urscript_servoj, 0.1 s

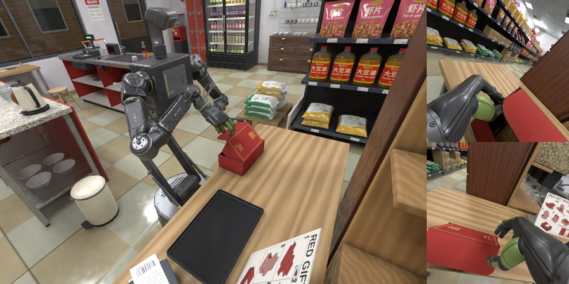R joints 52 35 -52 131 30 -100 83, 451 -89 1003, 14 28 -95, 97 -21 8, 50, tips 15 14 125, 24 80 125, 6 79 125, -10 40 66, -21 39 60. L joints 19 28 -65 118 -43 -88 158, 467 100 897, 86 -38 -35, -40 -92 2, 0, tips 15 -37 124, 23 -51 126, 6 -51 124, -10 -43 56, -22 -42 51. Torso joints 435. Base. Camera 868 -757 1477, -49 67 -56, 83 56 -7
servoj([0.9007, 0.6072, -0.9007, 2.2854, 0.5247, -1.7392, 1.4536]) # right
rq_move(121) # right
set_thumb([0.015, 0.014, 0.125]) # right
set_index([0.024, 0.080, 0.125]) # right
set_middle([0.006, 0.079, 0.125]) # right
set_ring([-0.010, 0.040, 0.066]) # right
set_little([-0.021, 0.039, 0.060]) # right
servoj([0.3293, 0.4821, -1.1278, 2.0588, -0.7573, -1.5321, 2.7510]) # left
rq_move(255) # left
set_thumb([0.015, -0.037, 0.124]) # left
set_index([0.023, -0.051, 0.126]) # left
set_middle([0.006, -0.051, 0.124]) # left
set_ring([-0.010, -0.043, 0.056]) # left
set_little([-0.022, -0.042, 0.051]) # left
set_torso([0.435])
set_base([0.000, 0.000, 0.0000])

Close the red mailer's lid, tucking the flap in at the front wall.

servoj([1.0795, 0.4015, -1.0519, 2.1303, 0.5653, -1.8801, 1.3641]) # right
set_index([0.023, 0.080, 0.125]) # right
servoj([0.3299, 0.4847, -1.1286, 2.0574, -0.7490, -1.5253, 2.7486]) # left
set_thumb([0.016, -0.055, 0.117]) # left
set_index([0.020, -0.039, 0.121]) # left
set_middle([0.006, -0.045, 0.121]) # left
set_little([-0.021, -0.042, 0.051]) # left
set_base([0.000, 0.000, 0.0003])
